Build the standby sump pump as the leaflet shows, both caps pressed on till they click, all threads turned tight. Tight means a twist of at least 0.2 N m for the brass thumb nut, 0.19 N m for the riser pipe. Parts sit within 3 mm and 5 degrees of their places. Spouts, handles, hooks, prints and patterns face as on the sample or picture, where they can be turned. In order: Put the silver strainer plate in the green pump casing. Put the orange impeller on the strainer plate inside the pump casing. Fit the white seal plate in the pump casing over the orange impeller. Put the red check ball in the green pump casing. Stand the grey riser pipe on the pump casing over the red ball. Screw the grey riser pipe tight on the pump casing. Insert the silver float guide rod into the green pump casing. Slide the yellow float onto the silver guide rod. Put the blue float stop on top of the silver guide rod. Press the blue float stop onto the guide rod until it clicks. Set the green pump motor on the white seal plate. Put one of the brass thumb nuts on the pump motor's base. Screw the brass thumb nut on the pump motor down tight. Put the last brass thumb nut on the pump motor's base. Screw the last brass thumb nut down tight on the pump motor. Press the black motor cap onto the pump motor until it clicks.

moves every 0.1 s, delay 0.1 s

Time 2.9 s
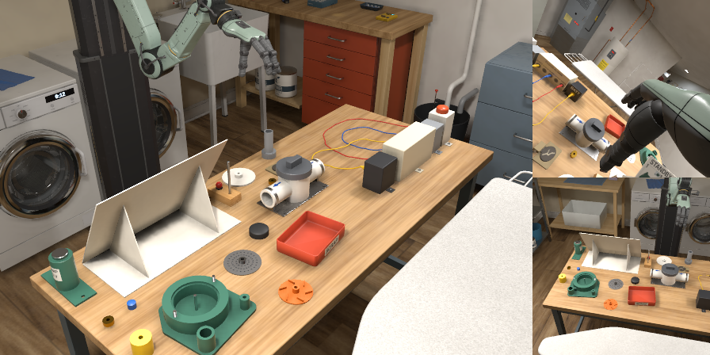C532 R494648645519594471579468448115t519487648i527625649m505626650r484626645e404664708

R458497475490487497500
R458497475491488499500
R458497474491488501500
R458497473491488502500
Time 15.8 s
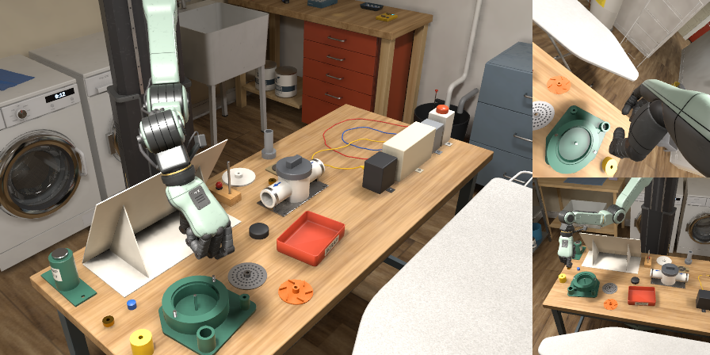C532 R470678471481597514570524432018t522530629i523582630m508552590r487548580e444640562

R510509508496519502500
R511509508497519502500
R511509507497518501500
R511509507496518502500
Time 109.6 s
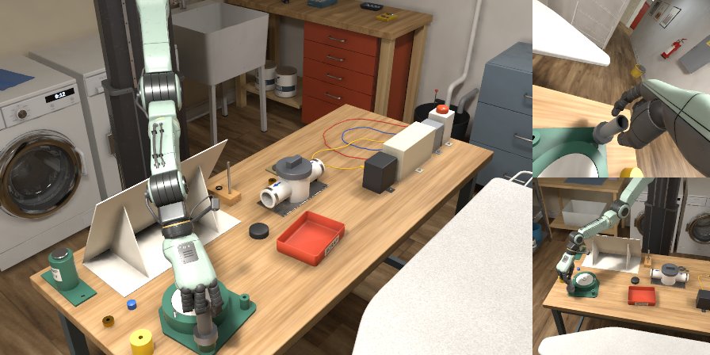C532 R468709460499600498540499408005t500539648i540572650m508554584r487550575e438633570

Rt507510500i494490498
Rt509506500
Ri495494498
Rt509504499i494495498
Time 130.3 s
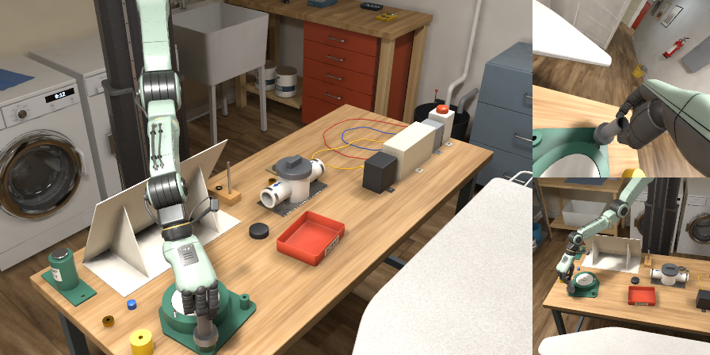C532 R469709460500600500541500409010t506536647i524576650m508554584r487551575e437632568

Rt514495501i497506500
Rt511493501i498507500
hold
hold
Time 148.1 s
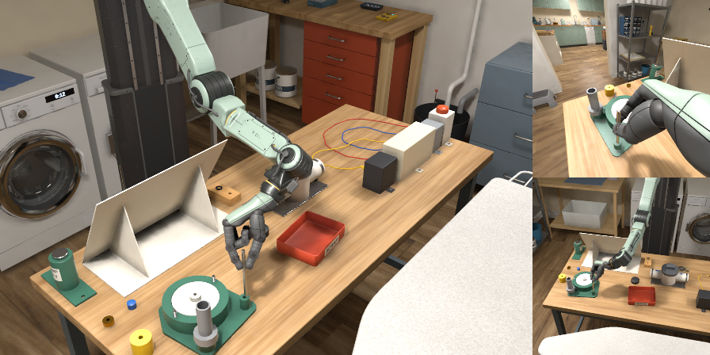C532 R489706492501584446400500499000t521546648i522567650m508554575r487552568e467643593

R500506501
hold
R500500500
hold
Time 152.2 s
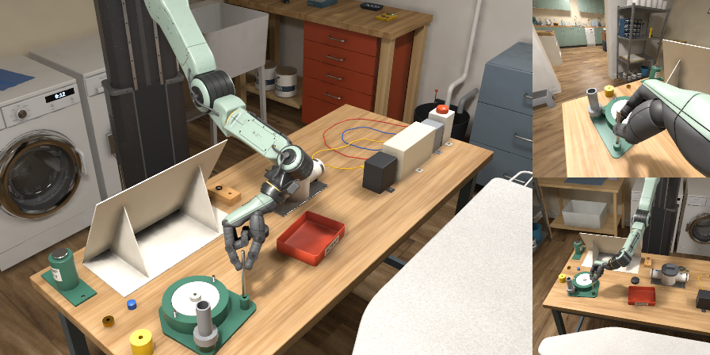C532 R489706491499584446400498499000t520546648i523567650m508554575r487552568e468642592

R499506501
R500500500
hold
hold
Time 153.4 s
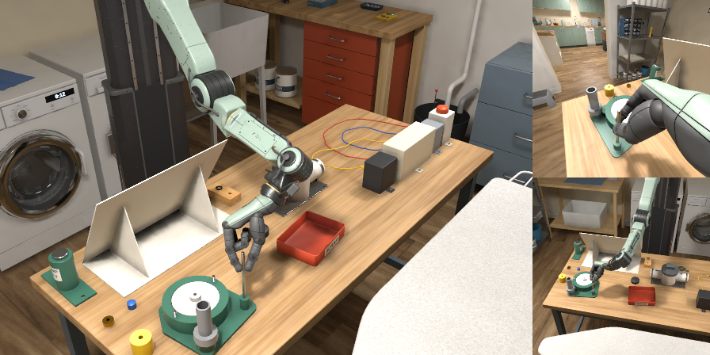C532 R489707492499584446400498499000t520546648i523567650m508554575r487552568e468641592

hold
hold
Rt504521492i504478491
R500503499t504523491i504477490
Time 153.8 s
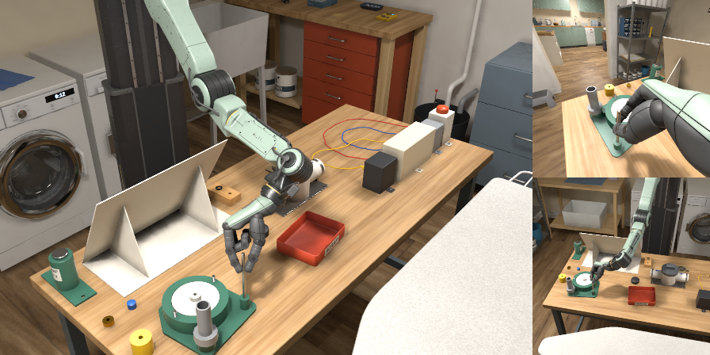C532 R489708492499584446400498499000t521546648i526567650m508554575r487552568e468642592

R500503498t503523491i501475489
R500504499t502516493i496485492
R500505500t506518493i503482492
R500505500t506519492i503481491
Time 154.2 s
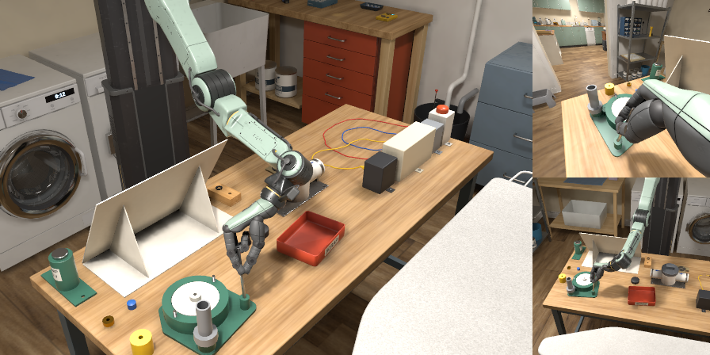C532 R489710491499584446400498499000t517552646i527561648m508554575r487552568e469641591

R500503500i500481491
Rt502495503i494504502m500498514r500497512
Ri496503502m500499510r500498509
Rt503489503i497509502m500500508
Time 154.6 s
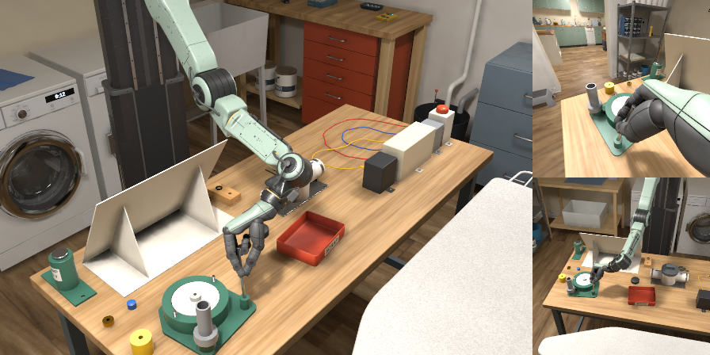C532 R489711491499584446400498499000t517549648i523564650m508552585r487549576e469640590

Rt503488501i498511500m500501505r500500504
Rt501487500i497513500m500500504r500499503
hold
Ri499505500
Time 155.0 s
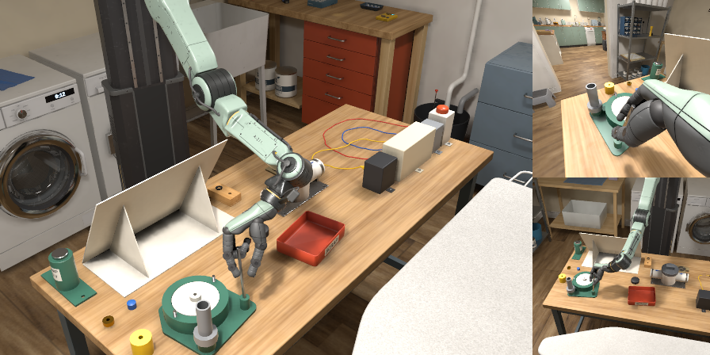C532 R489711491499584446400498499011t519535649i520577650m508553590r487548580e469640590

hold
hold
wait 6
R498497504
R496494508
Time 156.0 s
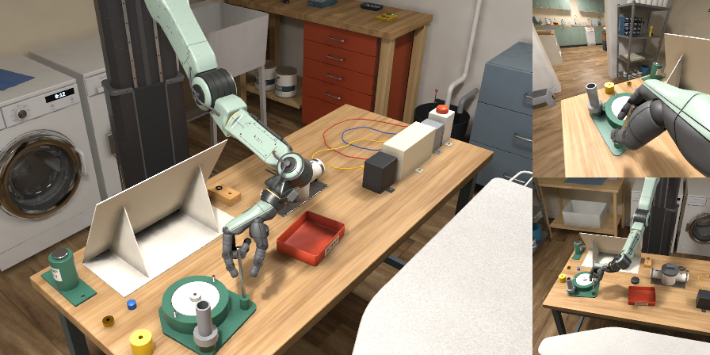C532 R489710492499584446400499499012t519534649i521578650m508553590r487548580e468641591

R496494510
R496494509
hold
R500499501
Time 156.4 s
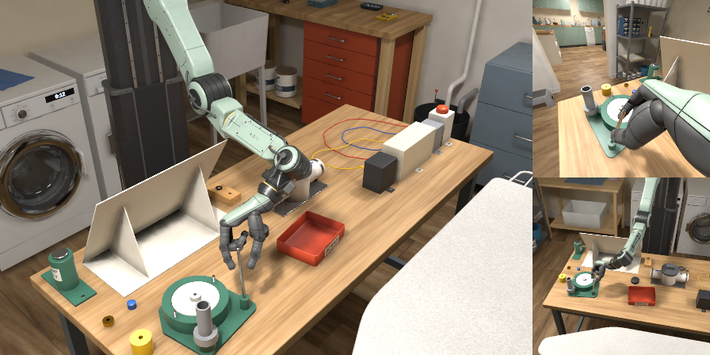C532 R487708495500584446400499499012t519534649i521578650m508553590r487548580e465646596

R500500500
Rt500502500i500498500
Rt500505500i500495500
Rt500505500
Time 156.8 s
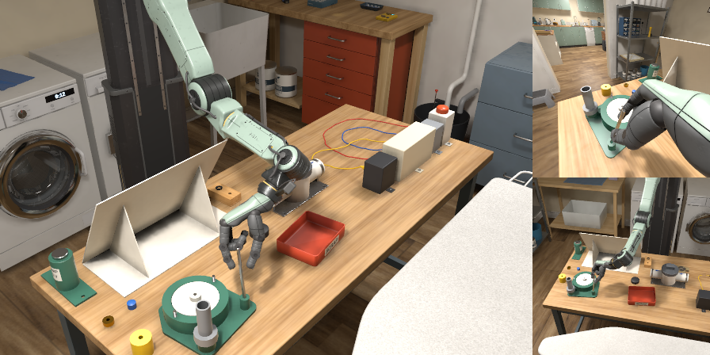C532 R487708495499584446400498499010t519536649i521576650m508553590r487548580e465646596

Rt500505500i501494500
Rt500504500i501494500
Rt500504500i501495500
Rt500504500i501494500
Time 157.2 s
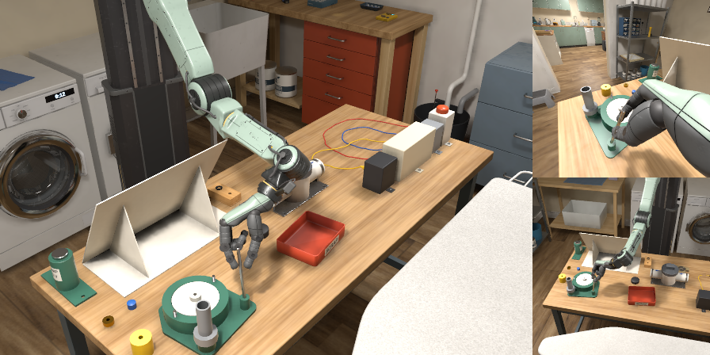C532 R487708495499584446400498499001t520541649i522569650m508553590r487548580e465646596

Rt500504500i501494500
Rt500504500i501494500
Rt500503499i500496498
Rt501510496i501489495m500500497r500500497
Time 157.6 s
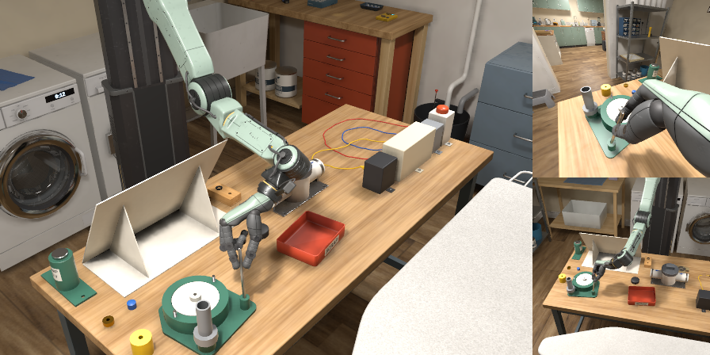C532 R487708495499584446400499499000t520543649i522566651m508553590r487548580e465646596

Rt502517494i503484493m500499496r500500496
Rt502518493i503483493
Rt502517494m500500496r500500496
Rm500500496
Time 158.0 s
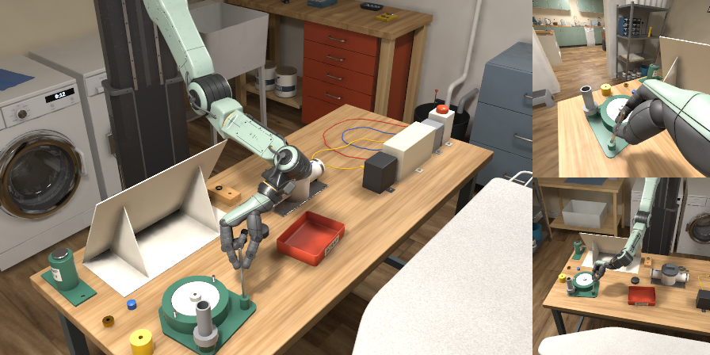C532 R487708495499584446400499499000t519545648i522565650m508552584r487548575e465646596

Rm500500496r500500497
Rm500500496r500501497
hold
Rm500500496r500501497
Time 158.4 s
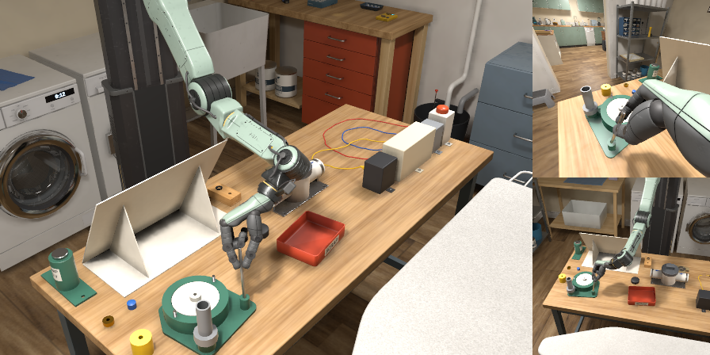C532 R487708495499584446400499499000t519545648i522565650m508552580r487549571e465646596

hold
Rm500501497r500501497
hold
hold
Rm500501499r500502499
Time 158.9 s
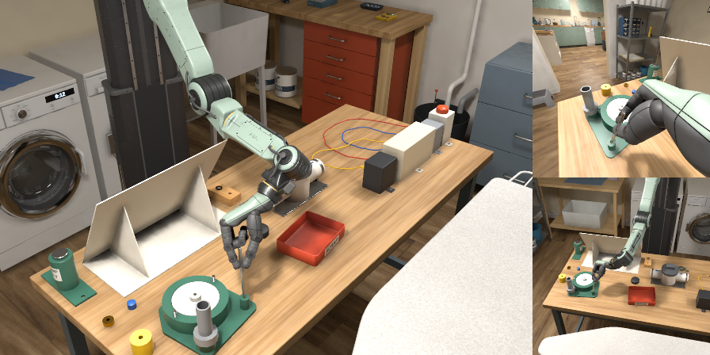C532 R487708495499584446400499499000t519544648i522565650m508554576r487551567e465646596

R500499501
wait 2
R502498496
R503497492
R504498491
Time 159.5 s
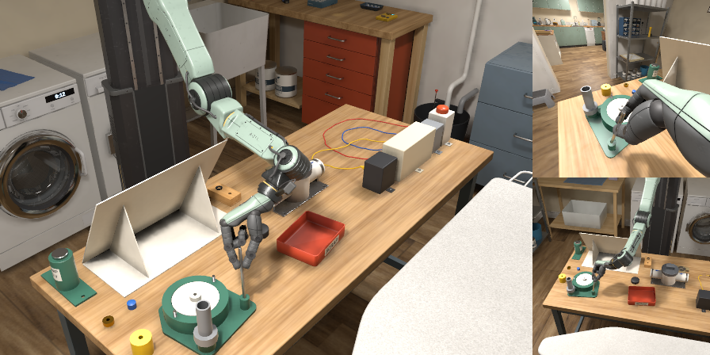C532 R487708494499584446400498499000t519545648i522565650m508554576r487552567e466644594

R504498491
hold
hold
hold
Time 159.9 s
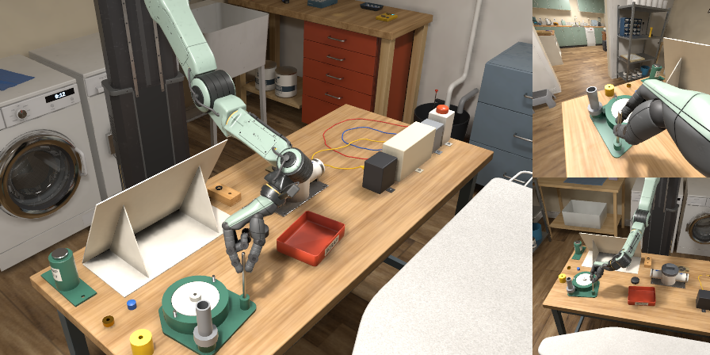C532 R489707491499584446400498499000t519545648i522565650m508554576r487552567e468642592

R500499499t505525490i505475489r500499501
R500499498t506530487i506470485
hold
Rt506530487i506470485r500500499
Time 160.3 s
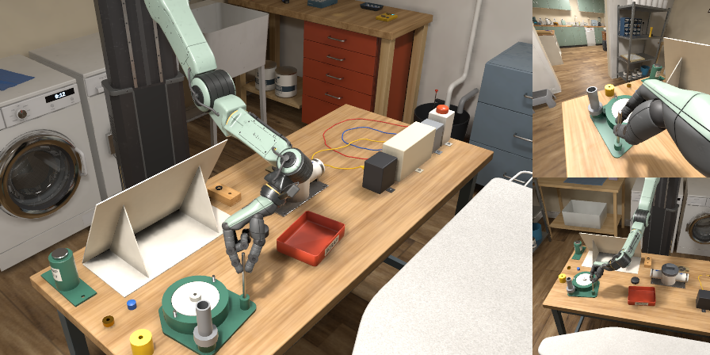C532 R489707491499584446400498499000t519545648i522565650m508554576r487551568e468641591

hold
hold
R500499500
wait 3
R500500500
R500503500
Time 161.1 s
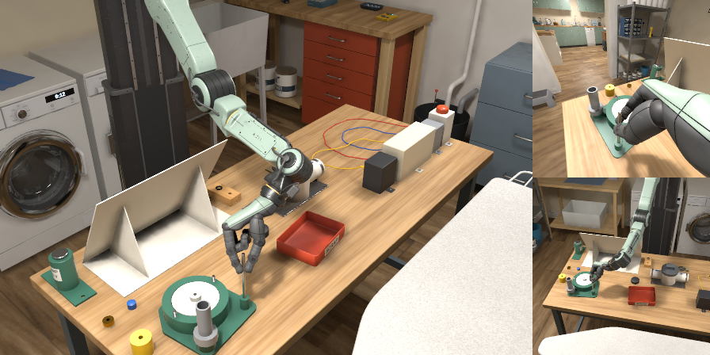C532 R489707491499584446400498499000t518545648i522565650m508554576r487551567e468641591

R500505500
R500507500
R500509499
hold
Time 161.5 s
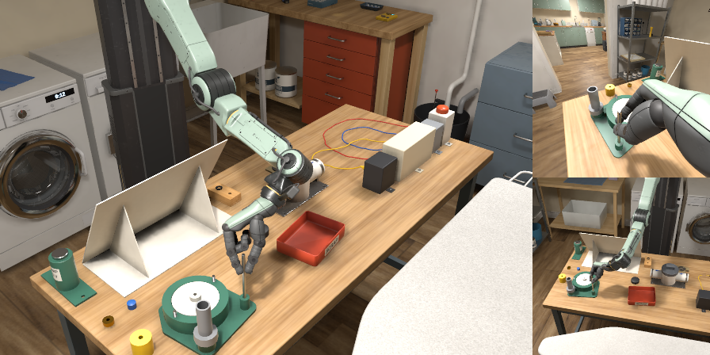C532 R489708490499584446400499499000t519545648i522565650m508554576r487551567e469640590

hold
R499505501
Rt507530487
hold
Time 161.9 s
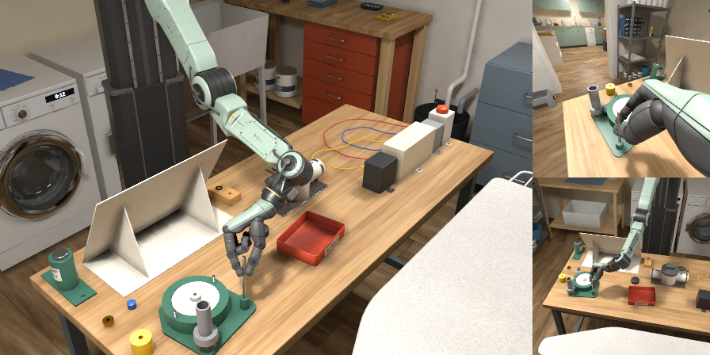C532 R489709490499584446400499499000t519545648i522565650m508554576r487551567e469640590

R499506501
R499508501
R499510501
R499510501
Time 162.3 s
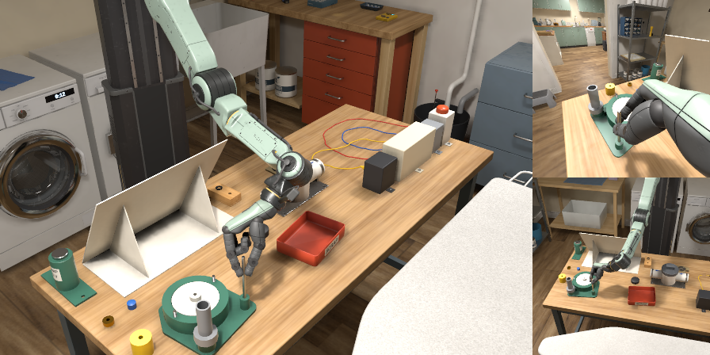C532 R489710490499584446400499499000t520545648i522565650m508554576r487551567e469639590

R499510501
R499510501
R499511501
R499511501
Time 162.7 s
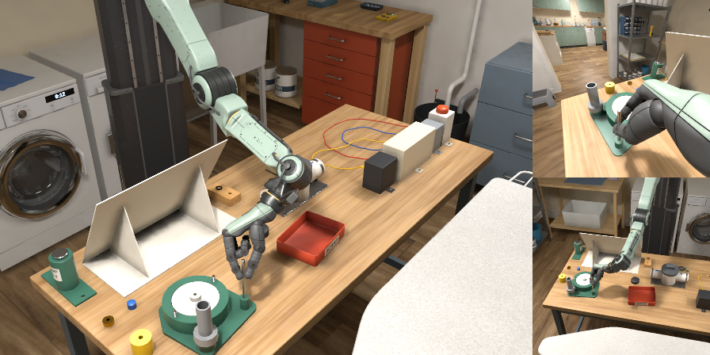C532 R488712491499584446400499499000t520545648i522565650m508554576r487551567e470638589

R499510501
R499510500
R500509500
hold
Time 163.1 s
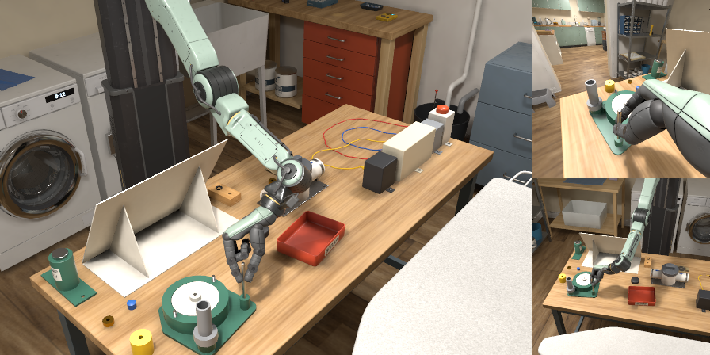C532 R489714490499584446400499499000t520546648i522565650m508554576r487551567e471637588

R499507501
R500501500
hold
R500502500500500500500
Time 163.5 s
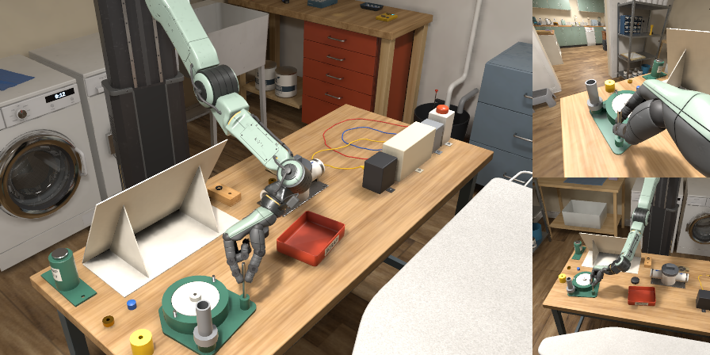C532 R489714490499584446400499499000t520546648i522565650m508554576r487551567e470637588

hold
hold
hold
R499502501501499500500t504517494i503483493
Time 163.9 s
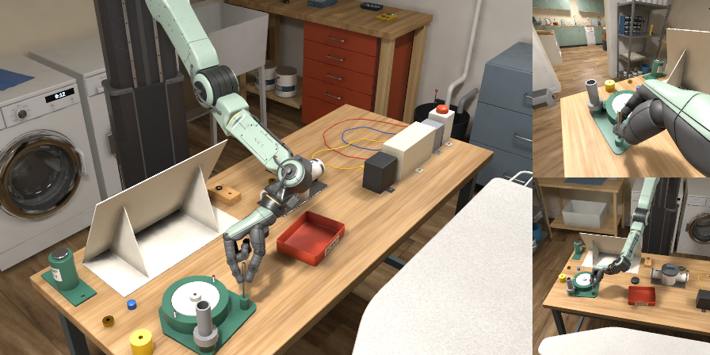C532 R489714490499584446400499499000t520546648i522565650m508554576r487551567e471637588

R498502501501498500500t500502500i500498500
Rt500499500i500501500
R499502501
Rt500500499i500500499
